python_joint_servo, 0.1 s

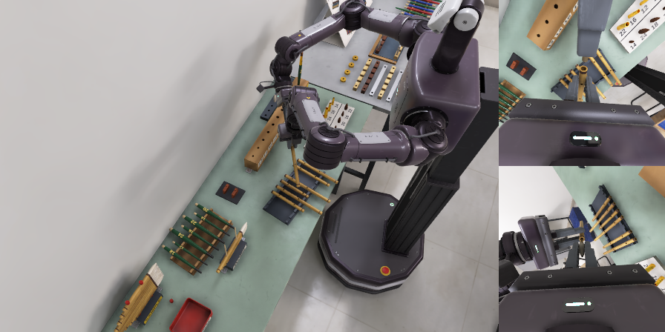R joints 77 32 -88 80 -56 42 120, 478 28 1028, -35 77 -53, 25 -47 -84, 10. L joints 109 30 -118 110 -62 8 102, 449 92 990, 4 -9 -100, -91 -41 0, 12. Torso joints 800. Base. Camera 331 986 2220, 17 -52 -84, -96 -27 -3
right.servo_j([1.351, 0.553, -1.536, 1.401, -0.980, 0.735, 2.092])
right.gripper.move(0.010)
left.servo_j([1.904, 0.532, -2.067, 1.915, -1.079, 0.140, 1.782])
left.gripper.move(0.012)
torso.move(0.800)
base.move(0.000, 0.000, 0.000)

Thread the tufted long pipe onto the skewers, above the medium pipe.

right.servo_j([1.347, 0.542, -1.539, 1.394, -0.978, 0.732, 2.090])
right.gripper.move(0.000)
left.gripper.move(0.000)
